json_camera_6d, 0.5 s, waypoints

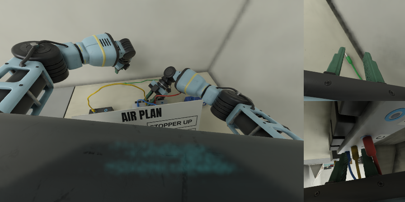R -27 4 609, -66 72 21, 61 67 -41, 29. L -218 -208 676, -45 22 86, 54 -70 46, 38. Base. Head 6 55. Camera 573, 0 -57 -82
{"right": {"position": [-0.027, 0.004, 0.609], "rotation": [0.438, 0.138, 0.888, 0.615, 0.675, -0.409], "gripper": 0.029}, "left": {"position": [-0.218, -0.208, 0.676], "rotation": [-0.706, -0.680, -0.198, 0.545, -0.700, 0.462], "gripper": 0.038}, "base": [0.000, 0.000, 0.000], "head": [0.097, 0.968]}

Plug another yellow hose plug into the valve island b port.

{"right": {"position": [-0.020, -0.003, 0.604], "rotation": [0.440, 0.141, 0.887, 0.615, 0.673, -0.412], "gripper": 0.030}, "left": {"position": [-0.218, -0.207, 0.676], "rotation": [-0.705, -0.681, -0.198, 0.545, -0.699, 0.463], "gripper": 0.043}, "base": [0.000, 0.000, 0.000], "head": [0.097, 0.967]}
